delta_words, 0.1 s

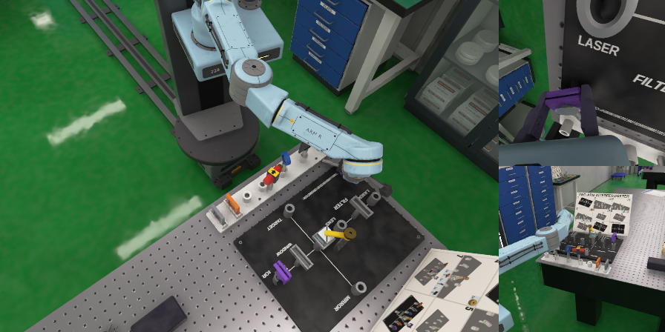R 314 842 451, 17 96 24, -43 29 -85, 43. Camera 860, 3 87 50, 100 -3 0

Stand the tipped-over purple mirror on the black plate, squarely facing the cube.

R up 13 tipaway 0 close 10
